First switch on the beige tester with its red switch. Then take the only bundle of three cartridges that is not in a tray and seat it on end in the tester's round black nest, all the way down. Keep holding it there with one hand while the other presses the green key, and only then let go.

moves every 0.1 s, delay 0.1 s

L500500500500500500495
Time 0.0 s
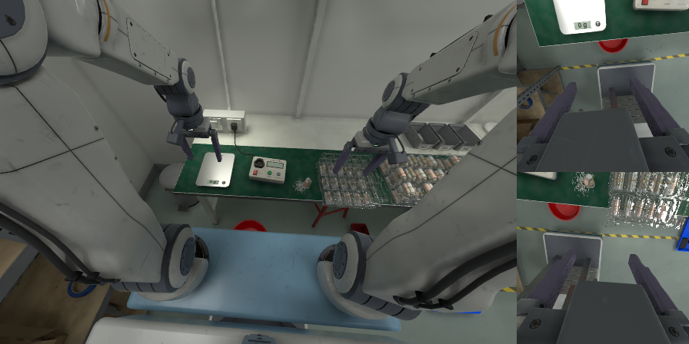C554 R570608330500600500600500494080e552501274 L458606342500600500600500494080e456501281

L503503503500499500500
L507509507500498500485
L515520515500497500500
L523531523499495500488
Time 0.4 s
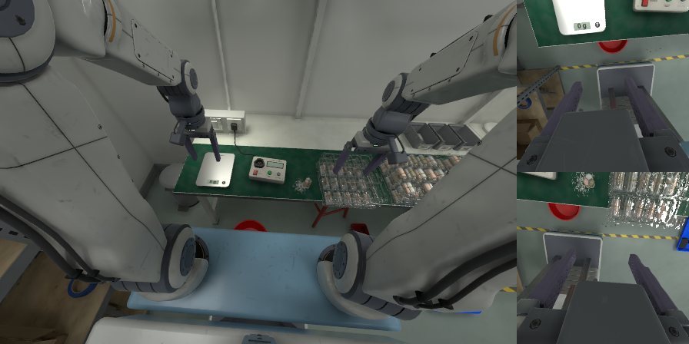C553 R570608330500600500600500494080e552501274 L459607343500600500600500495063e456501282

L530540530499493500500
L534545534499492500488
L536547535499491500500
L536547536500491499488
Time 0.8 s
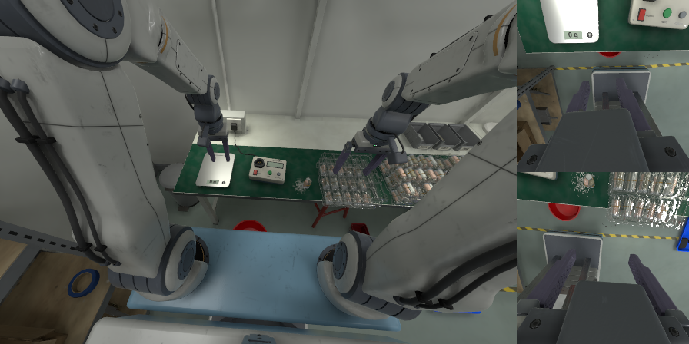C554 R570608330500600500600500494080e552501274 L468620352500600498600500502039e460505297

L536547536500491499500
L536547536500491499488
L536548536499491500500
L536548536499492500491
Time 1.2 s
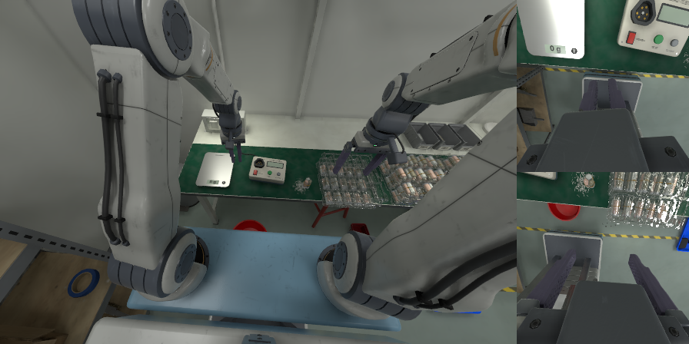C553 R570608330500600500600500494080e552501274 L480635364500600497599500512015e467516315

L536548535499492500500
L535549534500492499495
L530550529500492499500
L523550522
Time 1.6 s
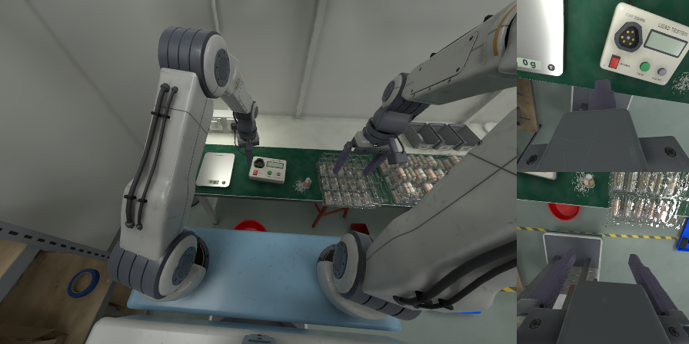C554 R570608330500600500600500494080e552501274 L491651375500600496598501522000e475531329

L514543514
L507533507501498500500
L503520503
L501510501
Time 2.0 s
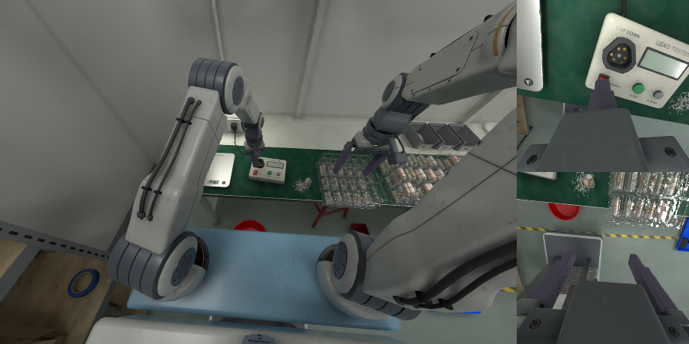C554 R570608330500600500600500494080e552501274 L496664380501600496597500526000e480544337

hold
L500501500
hold
hold
L501505500
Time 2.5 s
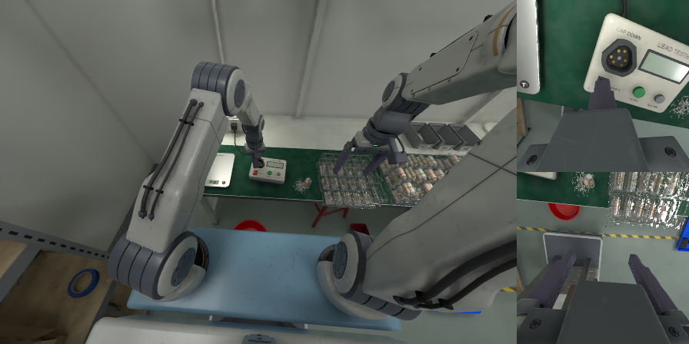C554 R570608330500600500600500494080e552501274 L496666380501600496597500526000e480546338

L502510501
L502513501
L502512501
L501510500
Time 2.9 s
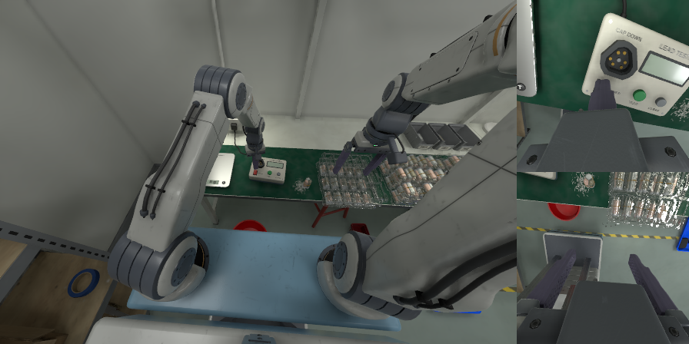C554 R570608330500600500600500494080e552501274 L496669380501600496597500526000e481548338

L501508500
hold
hold
hold
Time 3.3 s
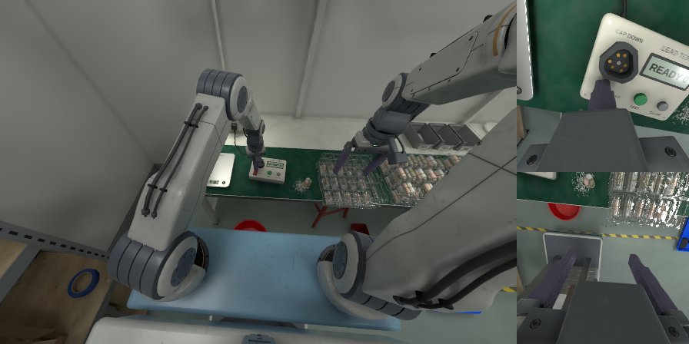C554 R570608330500600500600500494080e552501274 L497671381501600497597500526000e481550339

hold
L500492499499500499500
L502482499499499499513
L510469497499496499500
L522462495499494500521
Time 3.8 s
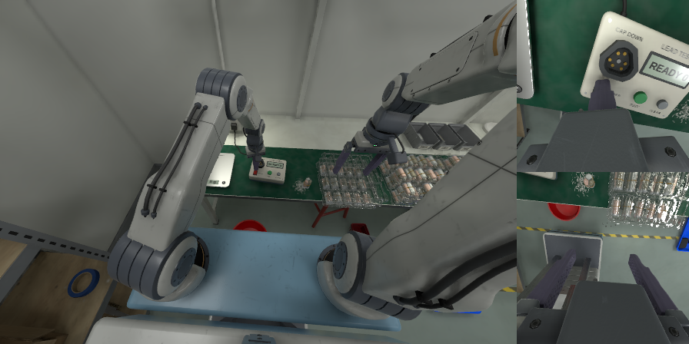C554 R570608330500600500600500494080e552501274 L497669380501600496597500526000e481549339

L540468490499493500500
L554479486499494500510
L564490483499494500500
L568495481499494500509
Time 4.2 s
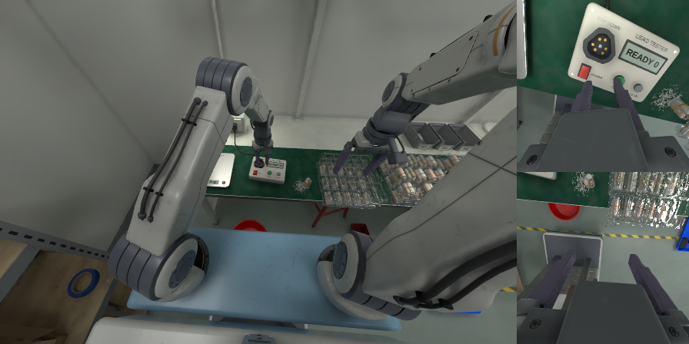C553 R570608330500600500600500494080e552501274 L507659378502600495595500533031e485543334

L569498481499494500500
L569498481499494500509
L569499481499494500500
L568499481499494499505
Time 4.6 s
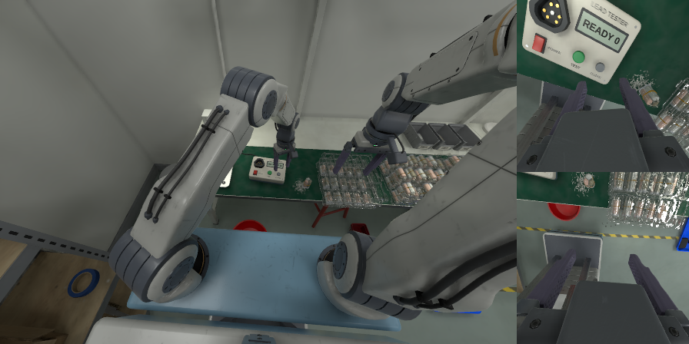C554 R570608330500600500600500494080e552501274 L529658372501600494592501539049e497546329

L564501482500494499500
L557503484
L544505488500497500500
L530506492
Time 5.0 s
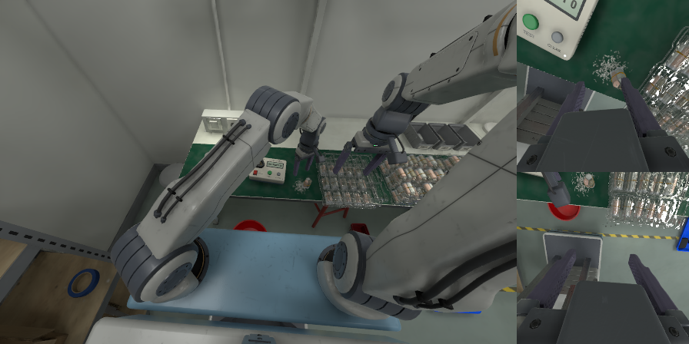C554 R570608330500600500600500494080e552501274 L550658366502600494589501545054e508554325

L516505496
hold
L503500499500500499500
hold
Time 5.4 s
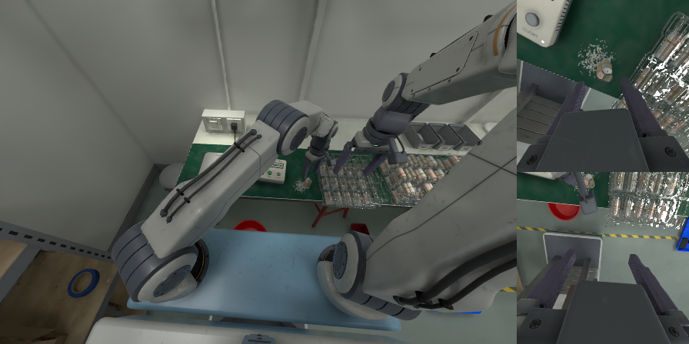C554 R570608330500600500600500494080e552501274 L558660364502600494589501546054e512559323

L500500500
hold
hold
hold
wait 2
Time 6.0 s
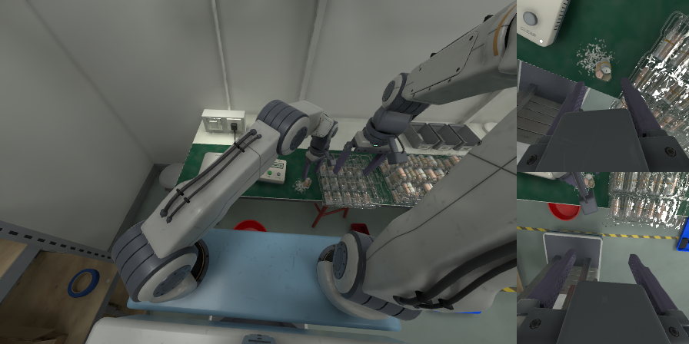C554 R570608330500600500600500494080e552501274 L558660364503600494589501546054e512559323

L500506500
L501513500499500500497
L501523500
L501529499498500500500
L501529499499500500494
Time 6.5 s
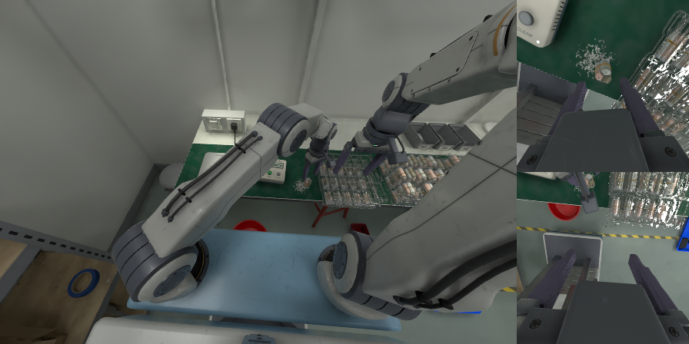C553 R570608330500600500600500494080e552501274 L558663364502600493589501546051e512562324

L501526498499500500490
L501520499
L501515498
L501509500
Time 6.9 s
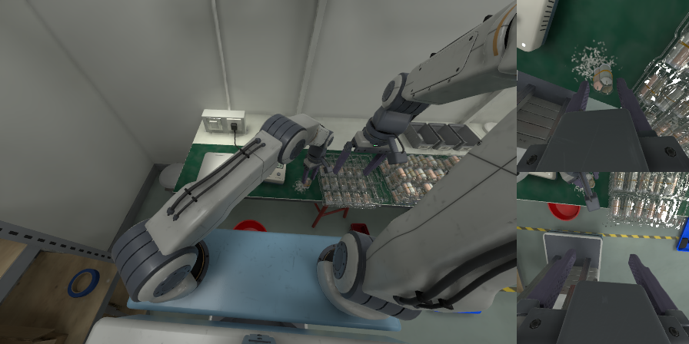C554 R570608330500600500600500494080e552501274 L558672364502600491589502546041e513569325

hold
L500502500
L500500500501500500494
hold
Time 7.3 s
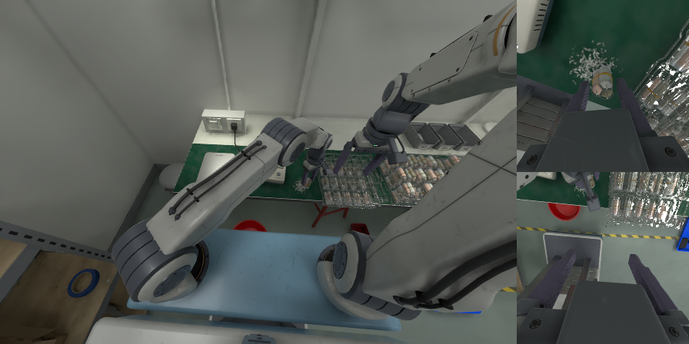C554 R570608330500600500600500494080e552501274 L559674364502600492589502546041e514571325

hold
hold
hold
L500500500500500500491
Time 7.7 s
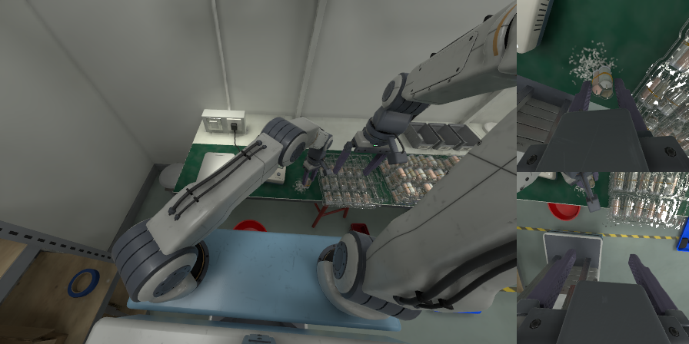C554 R570608330500600500600500494080e552501274 L559674364502600492589501546035e514570325

hold
hold
hold
hold
L500500500500500500507
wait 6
L500500499
hold
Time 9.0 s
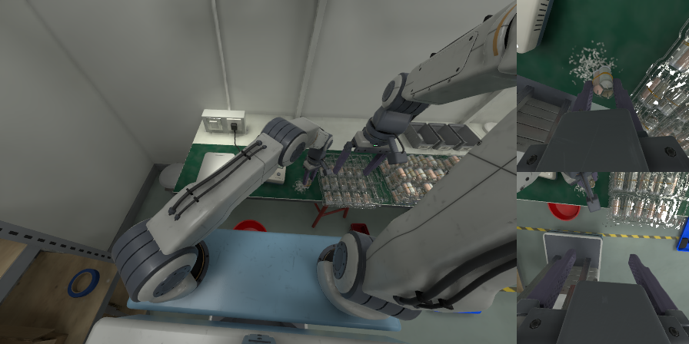C554 R570608330500600500600500494080e552501274 L559674364502600492589502546029e514570325

hold
hold
hold
L500492500
L500482500
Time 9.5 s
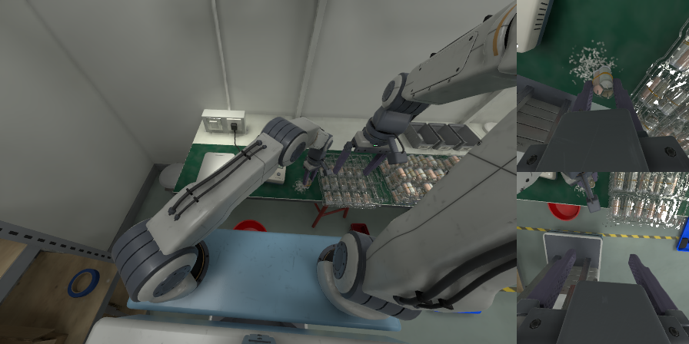C554 R570608330500600500600500494080e552501274 L559674363502600492589502546029e514570325

L500464501500501500500
R499500500500500500496 L497451502500502500500
R495504504500500502500 L485448507500503500500
R489510510500500504490 L469453513499504500500
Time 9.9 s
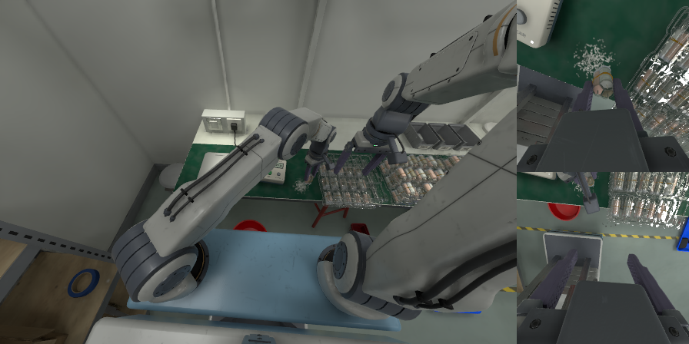C554 R570608330500600500600500494076e552501274 L558663364502600493589501545029e513563324

R478520520501500507500 L453468520499504500500
R469528528501500510489 L444481525
R462534534501500513500 L439492528500503500500
R459537537501500515489 L437497529500503500500
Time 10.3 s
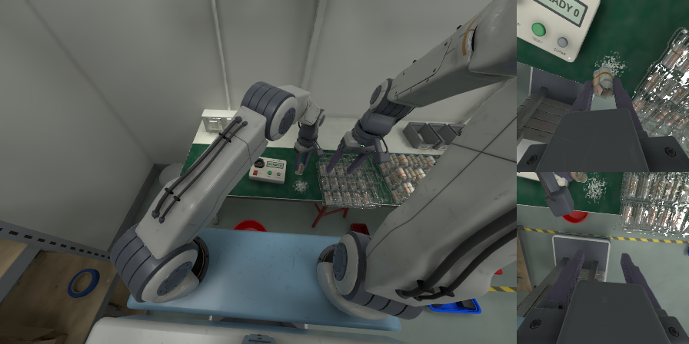C553 R563614337492600500599508494055e554502281 L544653370503600492591501541029e505551326

R457538538501500515500 L436499529500503500500
R457539539502500515489 L436500529500503500500
R456539539502500515500 L436500528500503500500
R457538538502500515489 L436501528500503500500
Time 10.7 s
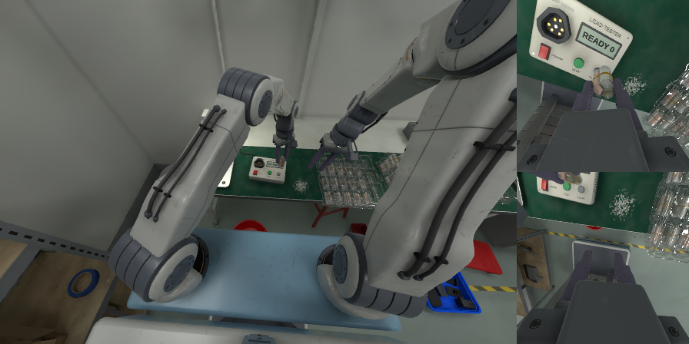C554 R549627349476597501597524494033e556509298 L523652379503600492592501538029e494547332

R457538538502501516500 L440502526500503500500
R457537539502501516489 L447504523500503500500
R457538539502500516500 L463508517
R458537539502500515495 L478511510
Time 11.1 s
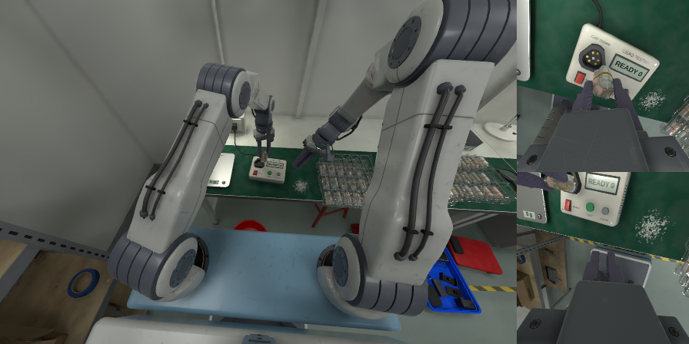C554 R536639361460592502591540494011e556520315 L505653388503600491594500535029e483546337

R461534536502500514500 L490509504
R465530532501501512495
R473522524501501510500
R481515517501500507500
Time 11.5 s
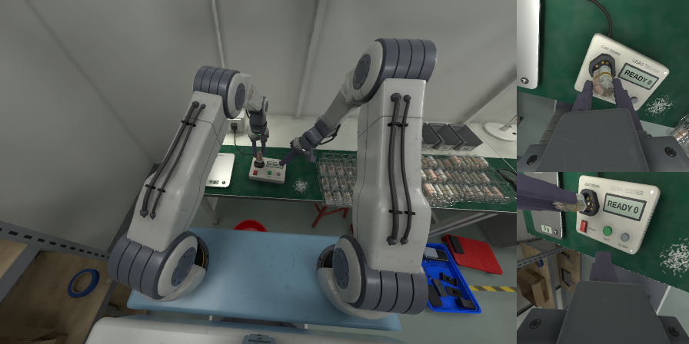C554 R523650372447585503585553494000e554534328 L501656389503600492594500534029e480549339

R490508509 L500500500
R495504504501500502500
hold
R500500501
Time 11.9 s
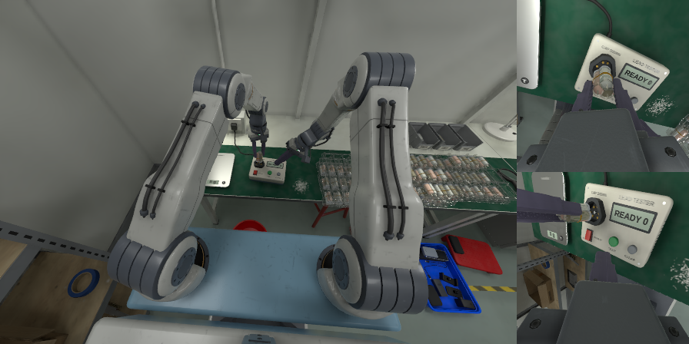C554 R519653375443582503582557495000e553540332 L501656389503600491594500534029e480549339

hold
hold
L500505500501500499500
L499509500501499499500
L499513500
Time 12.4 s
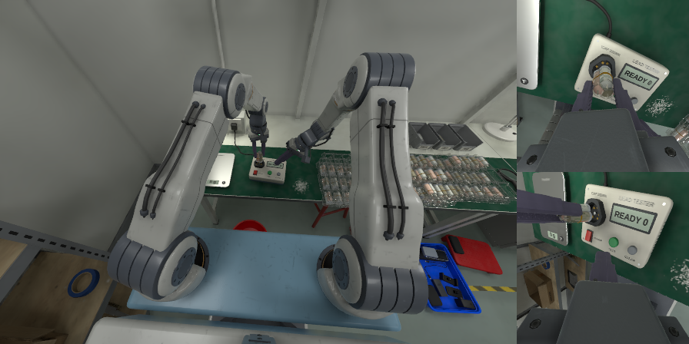C554 R520653375443582504582557495000e553540332 L501656389503600492594500534029e480549339

L499513500
L500512500
L500511500
L500508500
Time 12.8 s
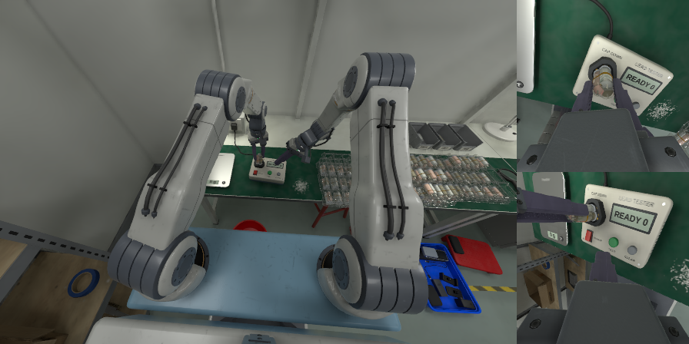C554 R520653375443582504582557495000e553540332 L500661389504600492594499535029e480551340

L500506500
hold
L500502500
hold
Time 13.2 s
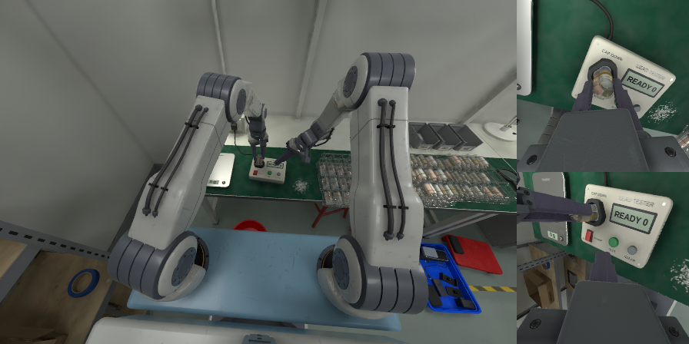C554 R520653375443582504582557495000e553540332 L500662390504600492594499535029e480552340

hold
hold
R496506500
R492513500
R485525501
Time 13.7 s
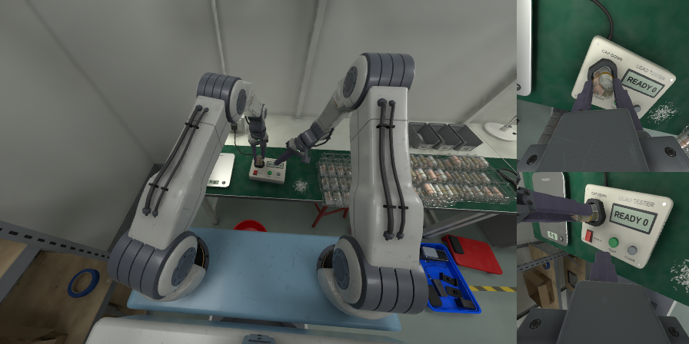C553 R519654375443582504582557495000e553540332 L500663390504600492594499535029e480552341

R481534502
R482536502
R486533501
R492524501
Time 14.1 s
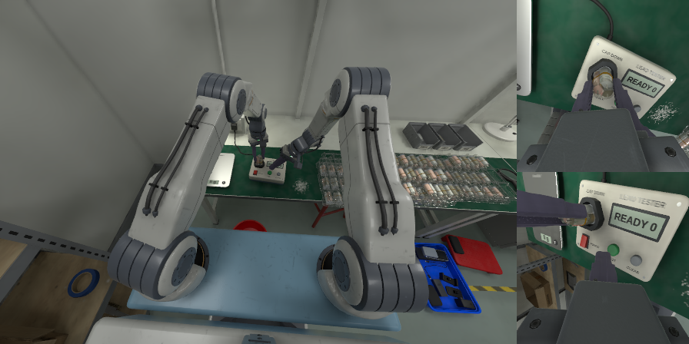C554 R514664376443582503582557495000e550547336 L500663389504600492594499535029e480552340

R497517500
R499512500
R500509499
R500506500
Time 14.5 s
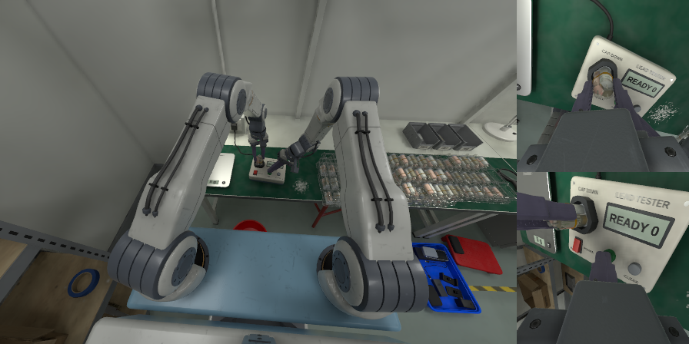C554 R512670376443582504582557495000e549553339 L500663390504600492594499535029e480552341

hold
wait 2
R500495500
R501487500
R507472499
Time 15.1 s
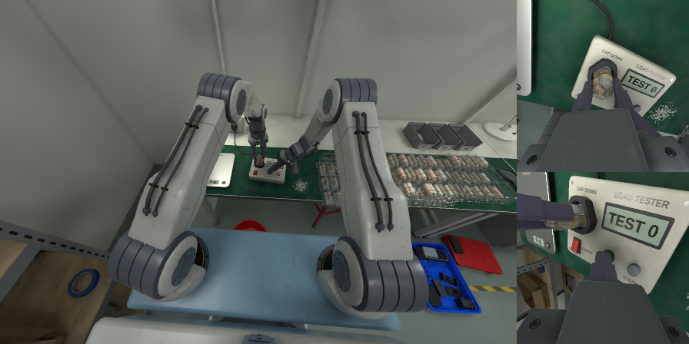C553 R512670376443582504582558495000e549553339 L500663390504600492594499535029e480553341

R514459499
R522450498
R528447498
R530446498
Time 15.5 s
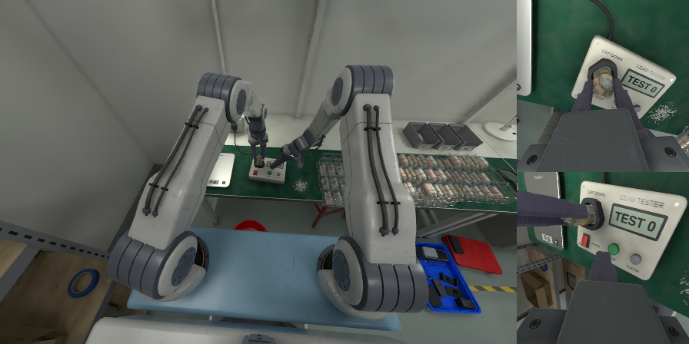C554 R516659376443582504582557495000e551544335 L500663389504600492594499535029e480552341

R529446498
R525450498
R521456498
R516467498
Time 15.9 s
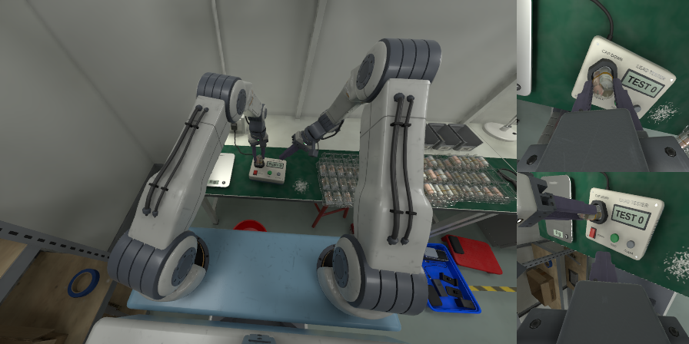C554 R525642375443582504582557495000e556533327 L500663390504600492594499535029e480552341

R511477499
hold
hold
hold
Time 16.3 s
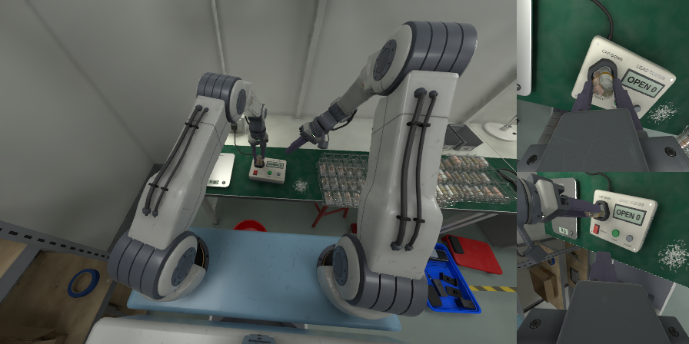C554 R529633375443582504582557495000e558527323 L500663390504600492594499535029e480552341

R500499500
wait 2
L500500500500500500513
L500499500500500500525
L500498500
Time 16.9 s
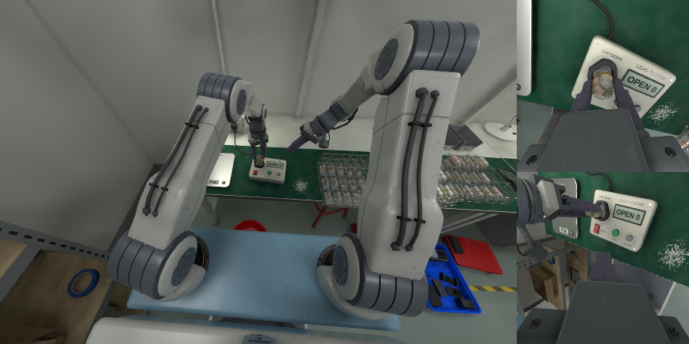C554 R530633375443582504582557495000e558527322 L500663389504600492594499535042e480552341

L500496500
L500491501
L499483501
L499469502
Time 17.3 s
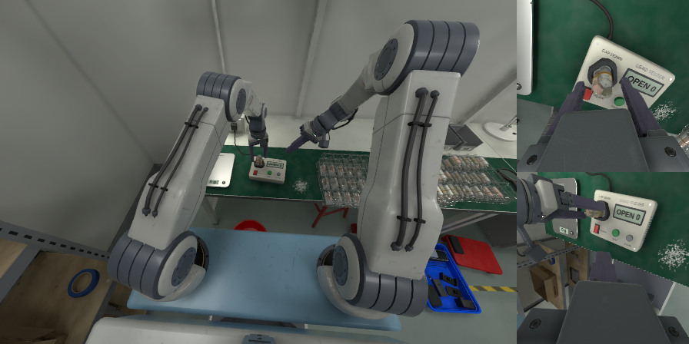C554 R530633375443582504582557495000e558527322 L500662390504600492594499535054e480552340

L498455503
L499444503
L498440503
L499443502
